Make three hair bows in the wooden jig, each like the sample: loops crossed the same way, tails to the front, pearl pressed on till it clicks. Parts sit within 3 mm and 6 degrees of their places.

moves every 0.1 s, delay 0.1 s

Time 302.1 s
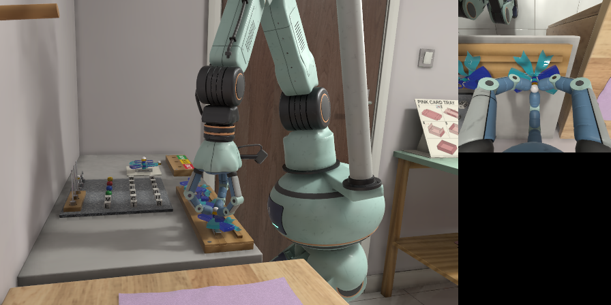C511 R497567426500600500477500403013t500485633i513507633m487508633e519440481

Ri504502500
hold
Rt500499500
Rm499501500
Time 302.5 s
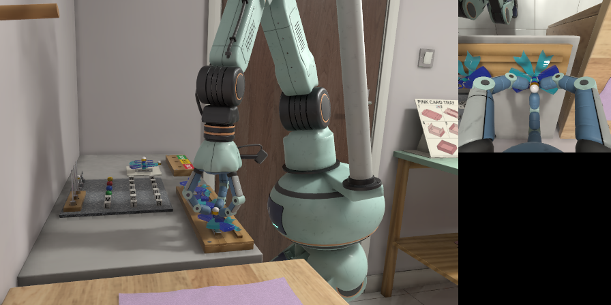C511 R497567426500600500477500403023t500480633i517510633m483510633e519440481

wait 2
R500495500
R500488500t500494500i505503500m495503500
R499478501500501500500t500486502i515509506m485509506
R497472503500502500500t500481511i522513513m478513513
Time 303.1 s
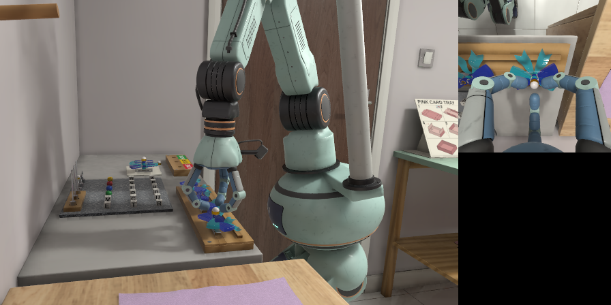C511 R497564426500600500477500403029t500477633i519511633m481511633e520439482

R494473507500503500500t500472514i525515513m475514513
R490477511500504500500t500479510
R486484515500504500500
R482489519500505500500
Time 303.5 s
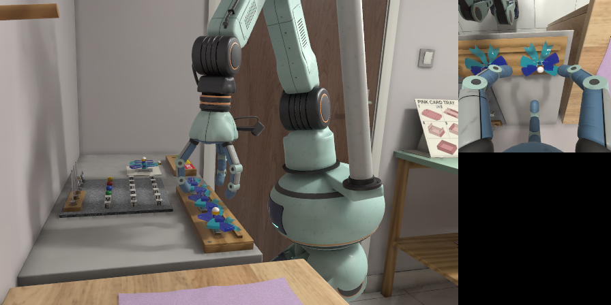C511 R494553430500600500472500404087t500449646i545526647m455526647e523435490

R477494525501506500500
R471498531501508500500t500499500
R464500538500510500500t500499500
R458500544500512500500
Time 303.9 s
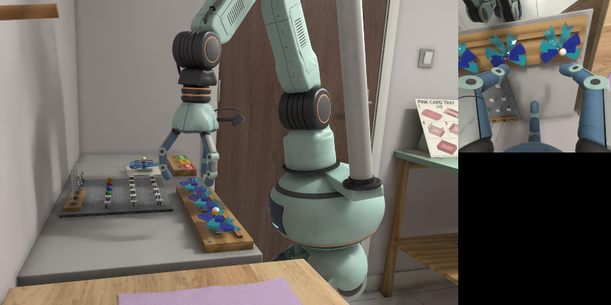C511 R482551441500600500462500407091t500447646i546527647m454527647e523434495

R456500547501514500500
R455500549501516501500
R455500548501516501500
R454500549501517501500
